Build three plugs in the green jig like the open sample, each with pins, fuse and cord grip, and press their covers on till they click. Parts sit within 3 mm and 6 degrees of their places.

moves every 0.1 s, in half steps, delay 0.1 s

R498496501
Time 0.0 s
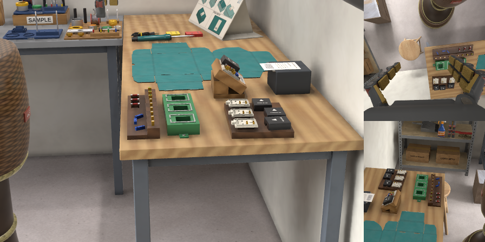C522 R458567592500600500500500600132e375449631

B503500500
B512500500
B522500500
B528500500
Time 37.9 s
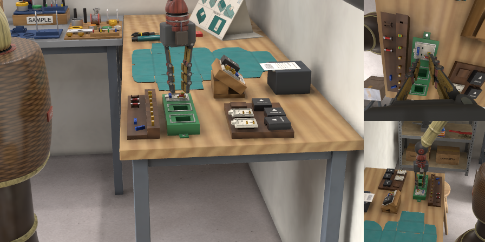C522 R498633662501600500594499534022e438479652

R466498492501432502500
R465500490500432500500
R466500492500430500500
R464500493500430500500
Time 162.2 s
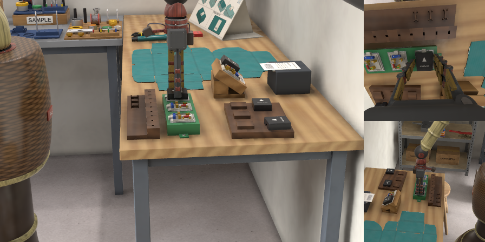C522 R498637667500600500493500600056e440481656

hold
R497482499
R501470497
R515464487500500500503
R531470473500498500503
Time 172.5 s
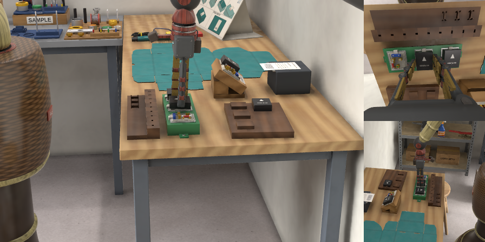C522 R500635646494600505492494600049e442482642

R494500502494500494500
R496500501496500495500
R496502499499500496500
R497502499499500498500
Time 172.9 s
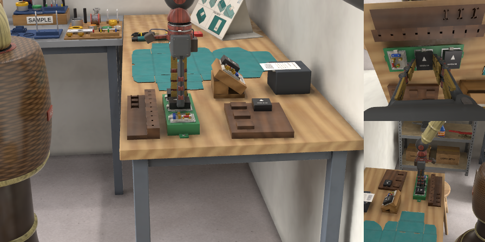C522 R500636646499600501492499600049e441481644

Re514500504
hold
hold
R497506499
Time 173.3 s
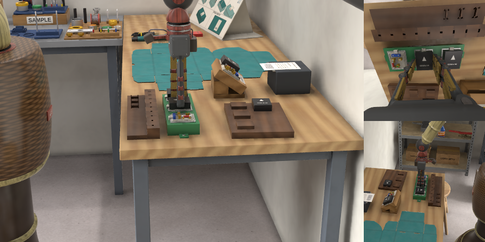C522 R500636646500600500492500600049e441480644

R497512499
R497518499
R497520499
R496520499
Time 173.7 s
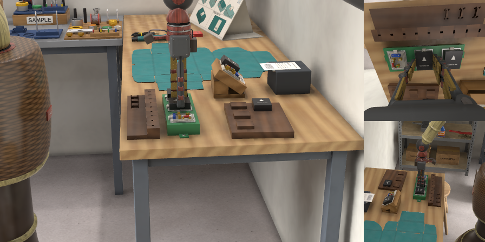C522 R500636646500600500492500600049e441481644

hold
hold
R496514499
R496506499
R496502499
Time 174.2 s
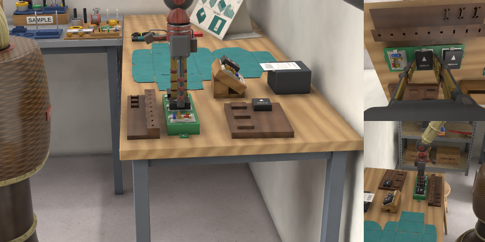C522 R500636646500600500492500600049e442481644

R496498499
hold
R497498499500500500510
R497498499500500500507
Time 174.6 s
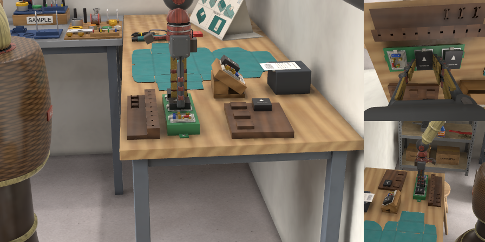C522 R500636646500600500492500600049e441481644

hold
hold
hold
hold
hold
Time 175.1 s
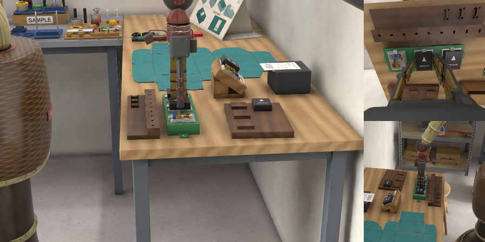C522 R500637646500600500492500600056e441481644

hold
R497484499
R502472499500504500500
R517466501500520500503
R532470502500538500503
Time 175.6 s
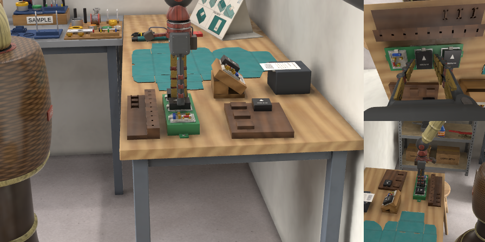C522 R500634647500600500493500600056e440479644

R559484506500552500503
R576496507500562500503
R585502508502568499500
R585502508502568499500
